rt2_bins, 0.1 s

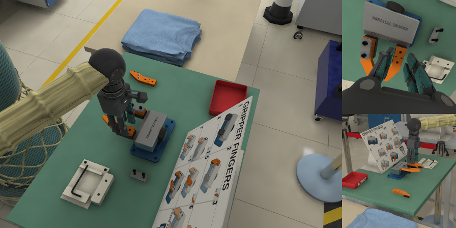R 765 -24 100, 5 0 -100, 3 -100 0, 35. Camera 1060 -401 787, -21 55 -81, 92 38 2

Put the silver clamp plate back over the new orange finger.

0 135 121 133 129 116 128 182
